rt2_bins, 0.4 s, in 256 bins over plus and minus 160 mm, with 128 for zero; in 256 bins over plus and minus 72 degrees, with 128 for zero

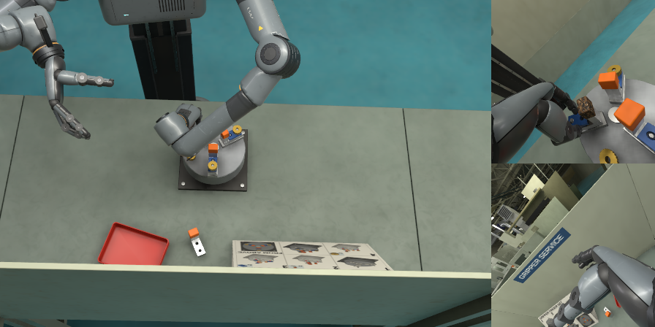R 517 -137 628, 47 85 -22, 81 -52 -28, 96, tips 17 -13 122, 29 106 123, 6 107 125, -18 107 121. L 348 66 146, 1 1 -100, 91 -42 0, 9, tips 15 -28 123, 25 -64 125, 6 -44 65, -13 -41 57. Camera 1108 42 1641, -38 10 -92, 15 99 5

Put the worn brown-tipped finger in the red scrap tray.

0 128 128 128 128 128 128 0 128 128 128 128 128 128 128 128 128 128 128 128 128 127 140 128 128 128 255 128 128 128 128 128 128 128 127 128 128 127 127
